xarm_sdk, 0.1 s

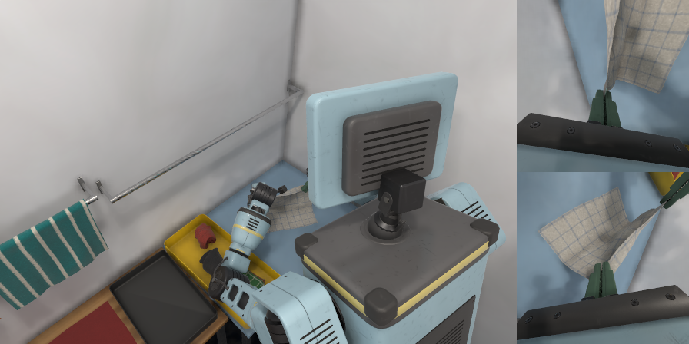R 542 -200 122, 30 45 -84, 46 70 55, 2. L 584 7 125, 54 -21 -81, -76 29 -58, 2. Base. Camera -122 456 1099, 60 -39 -70, -52 -85 2
right.set_servo_cartesian([542.0, -200.3, 122.0, 147.0, 0.3, 146.9])
right.set_gripper_position(14)
left.set_servo_cartesian([583.7, 6.8, 124.5, -144.6, -0.2, -111.4])
left.set_gripper_position(14)
base.move(0.0, 0.0, 0.0)

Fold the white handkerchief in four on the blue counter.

right.set_servo_cartesian([539.3, -200.2, 117.0, 147.0, 0.3, 147.9])
right.set_gripper_position(22)
left.set_servo_cartesian([581.8, 7.7, 119.6, -145.2, -0.4, -111.4])
left.set_gripper_position(22)
base.move(0.1, 0.1, 0.0)
